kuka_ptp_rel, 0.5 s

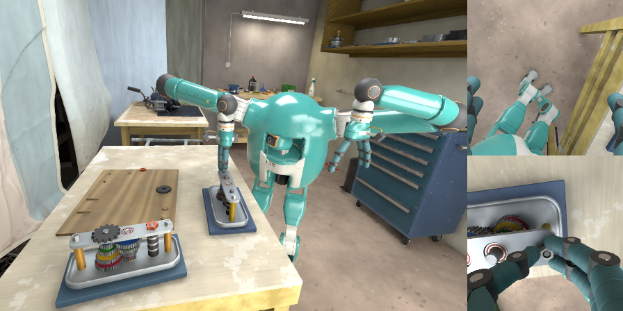R joints 121 83 -81 136 105 -82 -126, 366 -193 128, 1 1 -100, -91 -42 -1, 5, tips 0 -14 145, 12 7 147, -12 11 146. L joints 115 89 -57 131 -62 100 26, 358 231 218, 0 0 -100, 69 -73 0, 126, tips 0 75 145, 12 -74 147, -12 -74 147. Torso joints 388. Base. Camera 1170 75 503, -90 -26 -36, -30 95 7

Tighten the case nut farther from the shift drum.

R: PTP_REL {A1 0.05, A2 -0.03, A3 -0.07, A4 0.03, A5 -0.06, A6 0.02, A7 4.05}
R: GRIP(0.0)
R: SET_thumb({thumb_x 0.0, thumb_y 10.2, thumb_z -4.0})
R: SET_index({index_x 0.0, index_y -2.1, index_z -2.7})
R: SET_middle({middle_x 0.0, middle_y -8.1, middle_z -2.8})
